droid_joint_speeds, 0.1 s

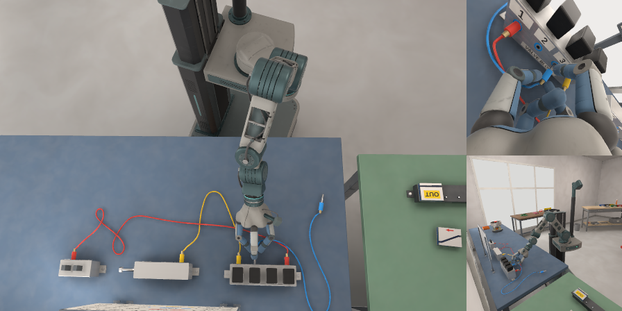R joints 36 55 30 118 -17 -17 72, 279 -633 39, 27 -74 -62, -94 -34 0, 11, tips 0 -19 158, 36 0 157, 0 11 156, 24 0 99. Torso joints 552. Base. Camera 307 -721 1292, -15 27 -95, 94 35 -5

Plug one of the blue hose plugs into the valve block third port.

[-0.01, 0.01, -0.02, 0.02, 0.00, 0.00, 0.00, 0.96, 0.000, 0.000, 0.000, 0.000, 0.000, 0.000, 0.000, 0.000, 0.000, 0.000, 0.000, 0.000, 0.000, 0.000, 0.000, 0.00]
